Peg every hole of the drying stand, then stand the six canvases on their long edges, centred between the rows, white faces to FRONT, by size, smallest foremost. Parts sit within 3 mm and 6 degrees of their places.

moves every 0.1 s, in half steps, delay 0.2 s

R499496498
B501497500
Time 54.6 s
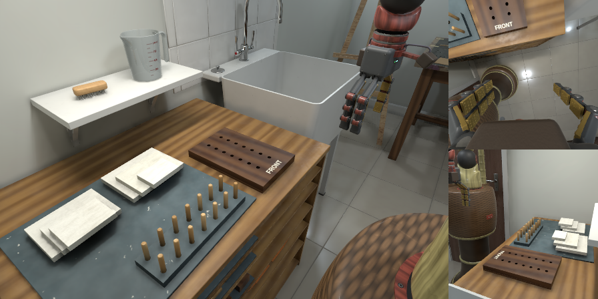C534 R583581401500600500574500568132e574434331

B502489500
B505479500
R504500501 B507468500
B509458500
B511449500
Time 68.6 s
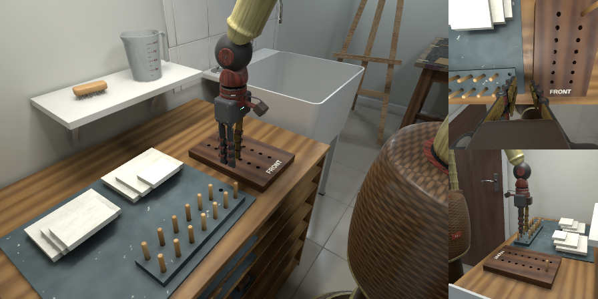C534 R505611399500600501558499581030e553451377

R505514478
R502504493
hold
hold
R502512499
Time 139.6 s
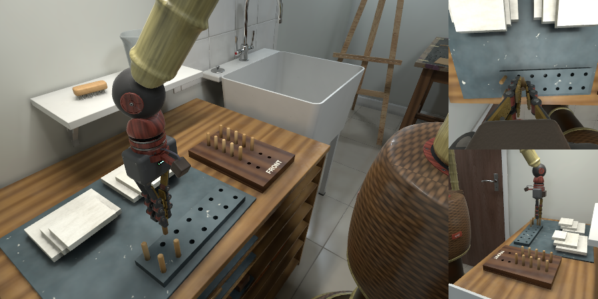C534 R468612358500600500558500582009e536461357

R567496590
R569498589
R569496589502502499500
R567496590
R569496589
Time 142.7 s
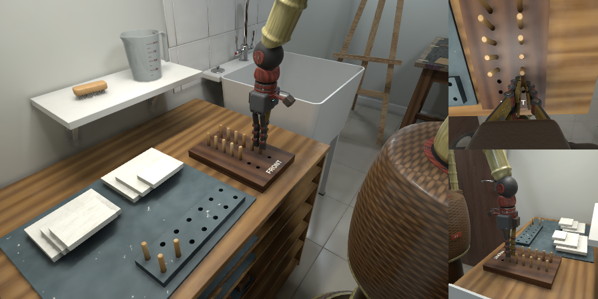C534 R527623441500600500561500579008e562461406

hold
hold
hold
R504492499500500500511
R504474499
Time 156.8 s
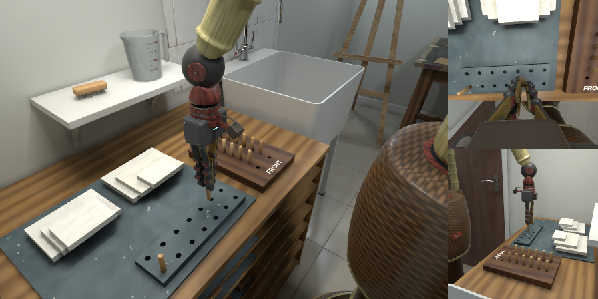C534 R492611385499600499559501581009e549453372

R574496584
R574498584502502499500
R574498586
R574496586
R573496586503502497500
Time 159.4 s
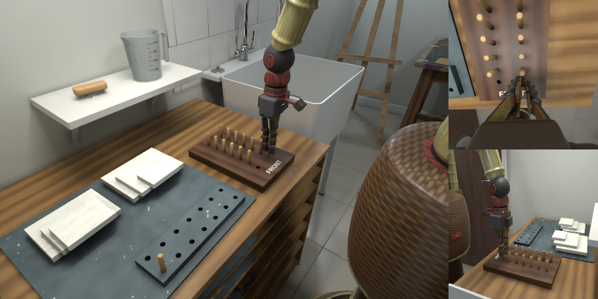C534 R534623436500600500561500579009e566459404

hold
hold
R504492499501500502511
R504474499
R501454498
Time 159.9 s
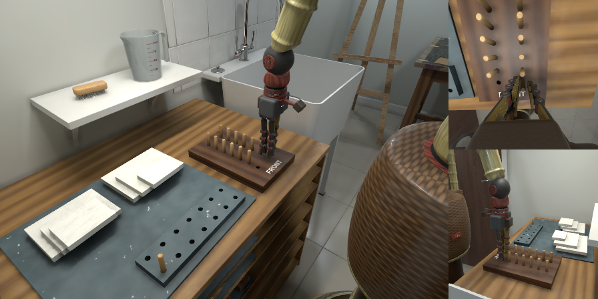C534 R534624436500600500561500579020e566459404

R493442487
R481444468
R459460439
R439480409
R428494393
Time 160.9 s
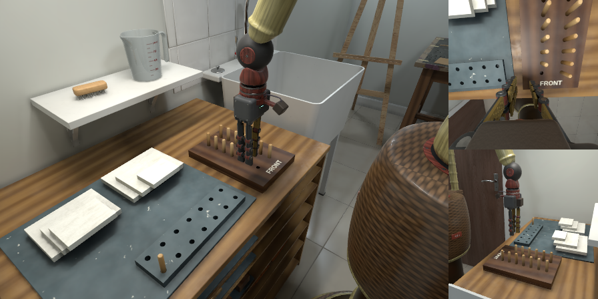C534 R512611402501600501560499580030e557450378

R427498387
R425498390499498502500
R425498390
R427498387497498503500
R427498387
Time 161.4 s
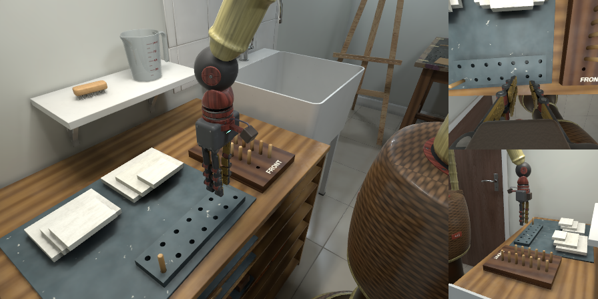C534 R492611372501600501559498581030e546454361

R425500390496498501500
R431504396498498501500
R438508407
R455514431
R472518456
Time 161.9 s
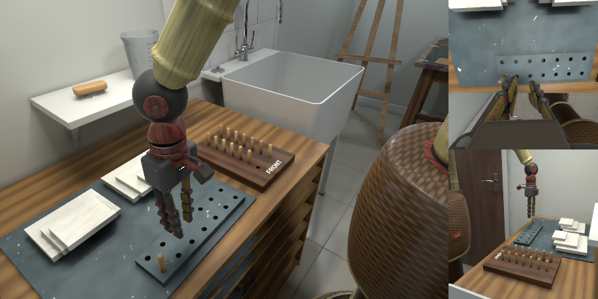C534 R472612343501600501558499582030e537461345

R489512480
hold
hold
hold
R502514499
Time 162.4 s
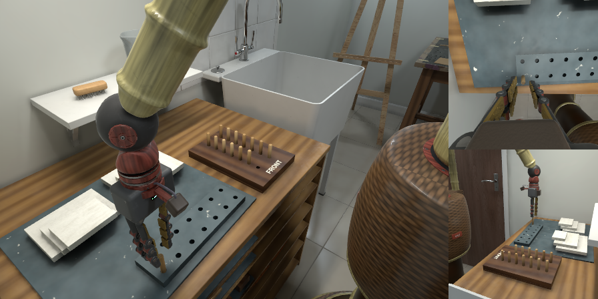C534 R467615335500600500558499582030e534465342

R501530502500500500494
R502538501
R500530500
R504516499
hold
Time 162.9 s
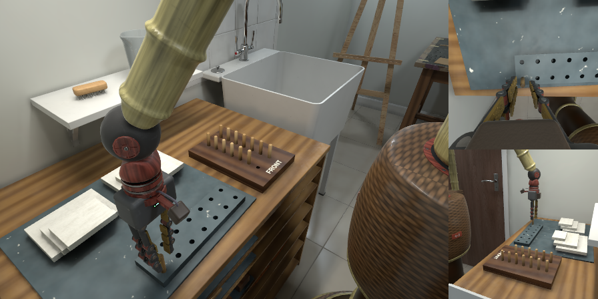C534 R467622335501600500558499582030e530470342

R502496501
R502496501501500502476
hold
hold
hold
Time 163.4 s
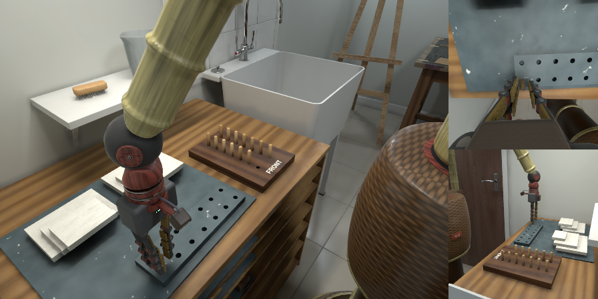C534 R467623335500600500558500582017e530470342

hold
hold
R502494499
R502478499
R504460501
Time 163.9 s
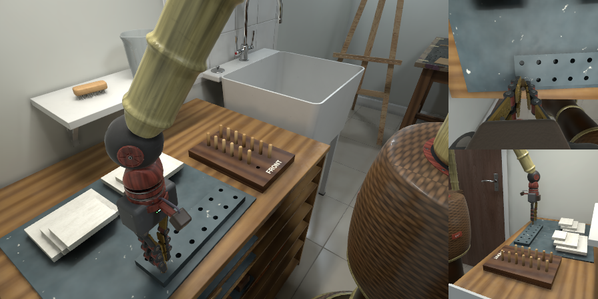C534 R467623335500600500558500582009e531470342

R506448507
R515450517
R530458542
R547470566
R557484582
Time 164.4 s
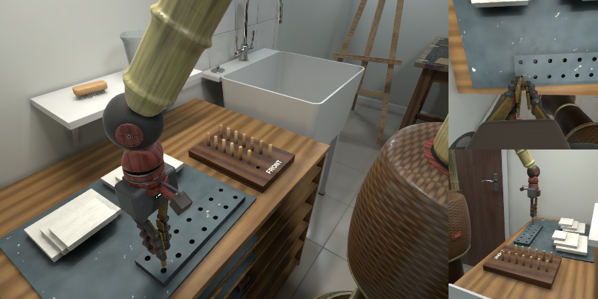C534 R468613338499600500558500582009e537461345

R562492587499502498500
R563496589
R560496587
R560498587502502499500
R563498589
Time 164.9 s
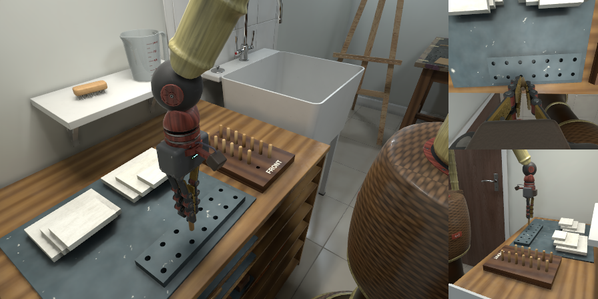C534 R483610360499600499558501581009e545455358

R563496589502502499500
R562496587
R560498587502502499500
R561498589
R561498589
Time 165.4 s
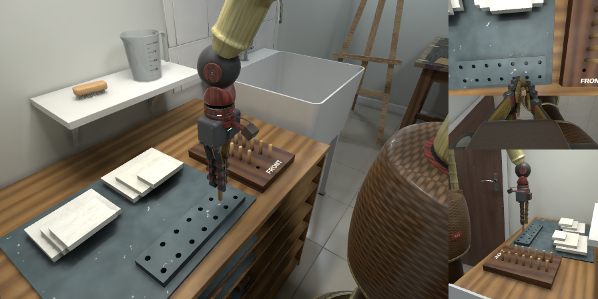C534 R499611384499600499560501580009e553451371

R563496589502502499500
R563498589
R562500587501502498500
R557506582
R551512573
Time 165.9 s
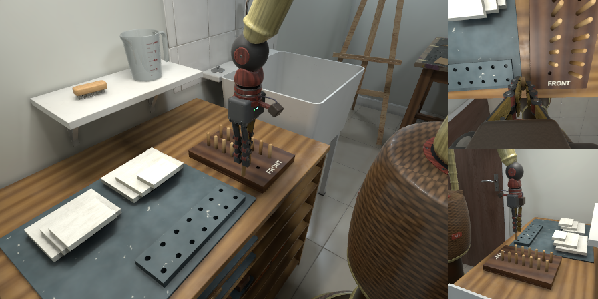C534 R515611408499600499561502579009e561450385

R536524550
R519530526
R506524509
R502514501
R504510499
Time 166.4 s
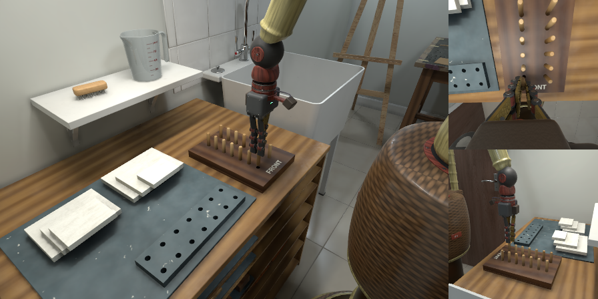C534 R524617422500600499561501579009e562455393

R504510499
R502506499
hold
R502498499
hold
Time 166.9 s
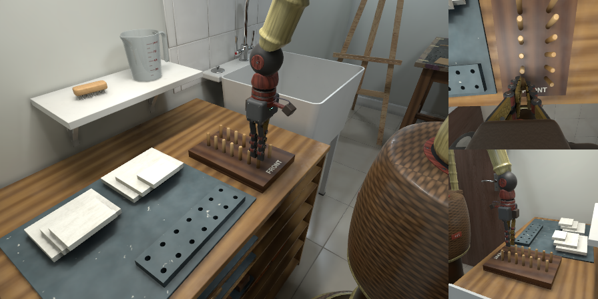C534 R524620422500600500561500579009e561456394

R502498499
R502506499
R502516499
R502518499
R502512499501500502510
hold
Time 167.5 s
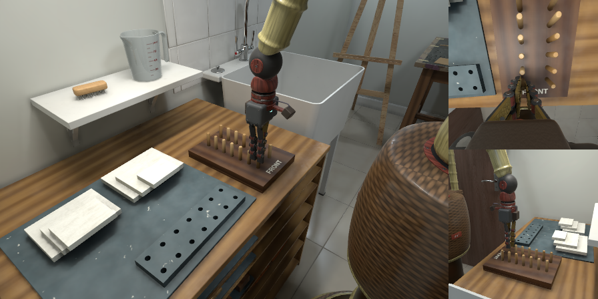C534 R524623422500600499561500579009e559459396

hold
R502502499500500500500
hold
hold
R504492501500500500511
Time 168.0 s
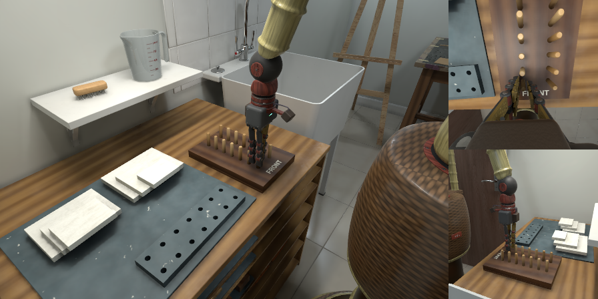C534 R524624422500600500561500579019e559459396

R504478501
R500458500
R490436494504496501500
R480428487511490501500
R466446480524478504500
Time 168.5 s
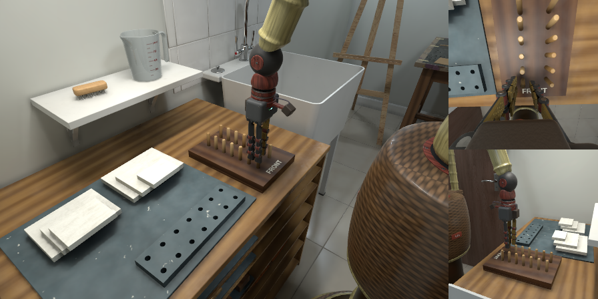C534 R523616422500600501560499580030e562454392

R453470477535468505500
R448488475538464504500
R450494476539466506500
R455498477539466506500
R452500475543462507500
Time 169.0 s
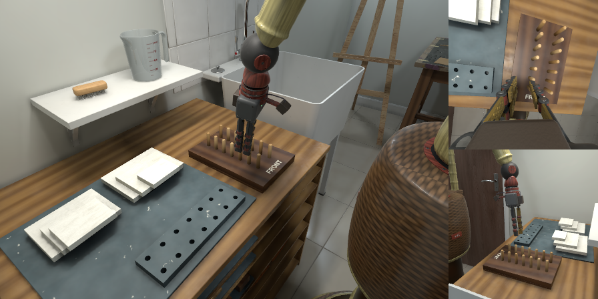C534 R511609416492595529538476589030e566453374

R445502473548456508500
R443506472550454508500
R441508472550454508500e494568460
R441510472550454509500e461554471
R440512470550454509500
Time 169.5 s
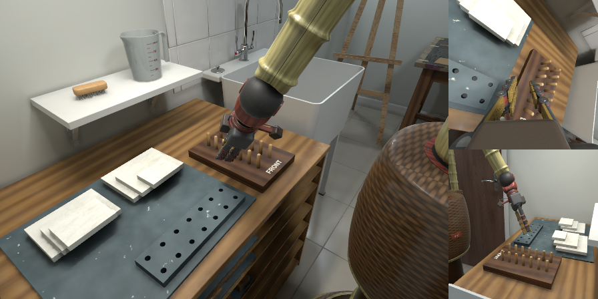C534 R496610409469575559507440580030e572470359

R442514470550454509500
R444510469550454509500
R449514470550454508500
R449518470548456508500
R451522472543460507500
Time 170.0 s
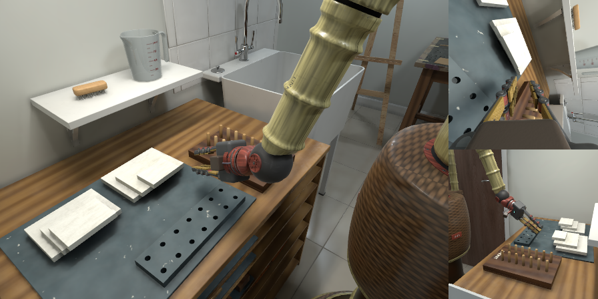C534 R479614401438542566486411543030e562488353

R455524473537466507500
R466526480526476504500
R480526487515486502500
R493516496
R502506499
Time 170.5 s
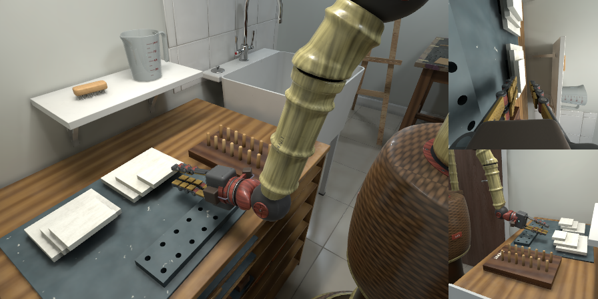C534 R467621394421521557483402513030e553506354

hold
hold
hold
hold
R502496501
hold
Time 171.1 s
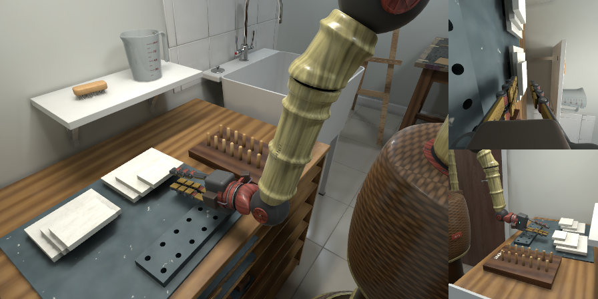C534 R467622394420521556483402512030e552507354

R502496501
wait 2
R492502508e479508506
R482508517e462514514
R473510524e457516518
R473508524e461514519
R477504521e471512516
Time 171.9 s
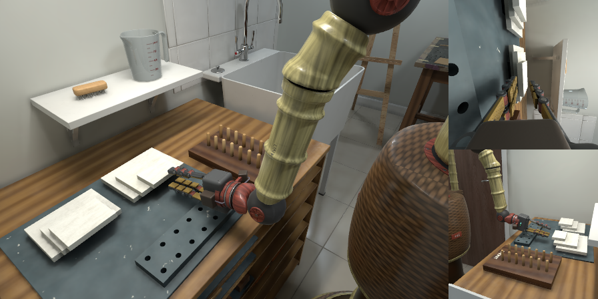C534 R464624396420521557483402512030e546509356

R481500515
R488488509
R497478505
R502482501
hold
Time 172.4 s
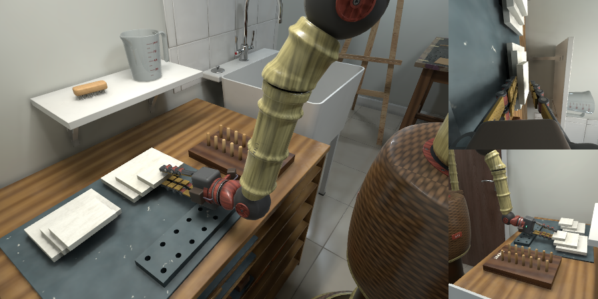C534 R458624401420521557483402512030e543508359

hold
R502498499500500500470
hold
hold
hold
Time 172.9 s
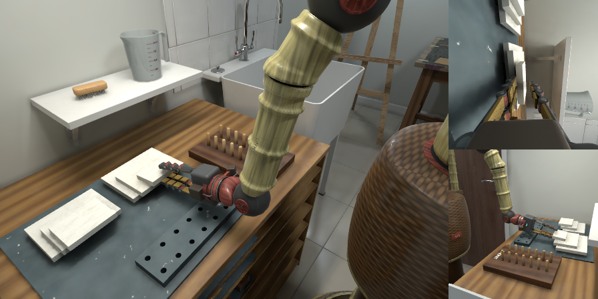C534 R458623401420521557483402512030e543508359

hold
hold
hold
hold
hold
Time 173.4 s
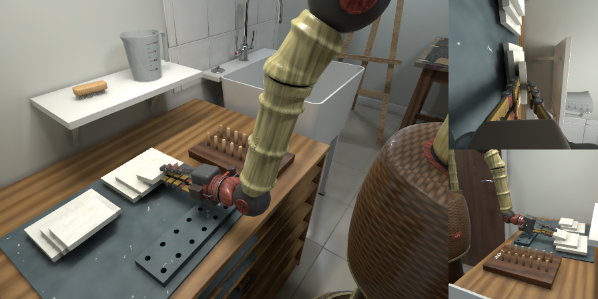C534 R458623401420521557483402512015e543508359

hold
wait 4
R501494498
hold
hold
hold
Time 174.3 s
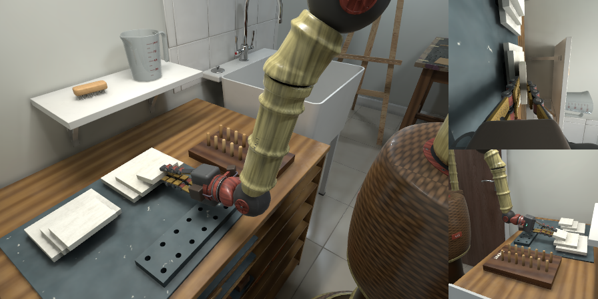C534 R458623401420521556483402512015e543508359

R507476502497504503500
R512456505493510506500
R522444511487522512500
R533446516478536518500
R538454517471546522500
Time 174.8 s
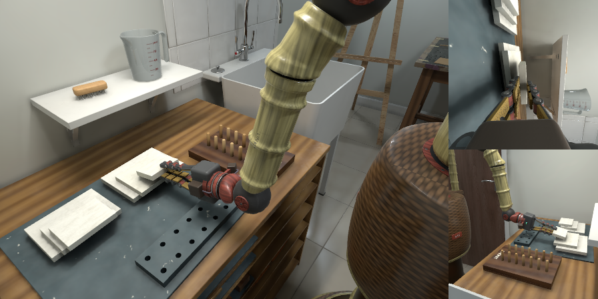C534 R460617401423521560486402517015e545501357

R538462519469552525500
R540468518467554525500
R542470520467554525500
R545472521465552526500
R547474523465552526500
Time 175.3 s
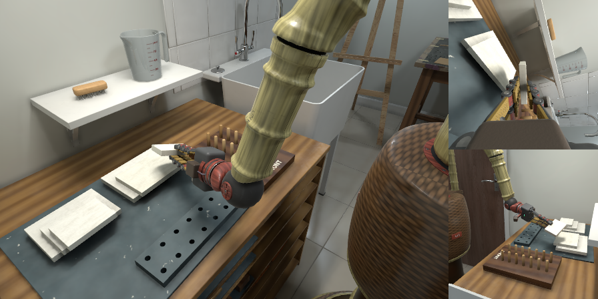C534 R470607406448528581519411542015e548491350

R549476522467554525500
R549480520467554525500
R547482521465552526500
R549482520465552526500
R551484520467554525500
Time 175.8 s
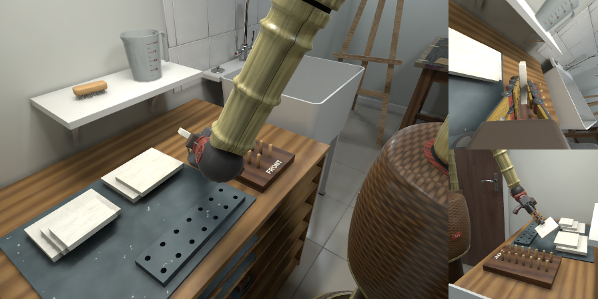C534 R482602412480546587559435548015e551480352

R551486522467554525500
R547486521465552526500
R549486520465552526500
R551488520465554524500
R551490520465554524500
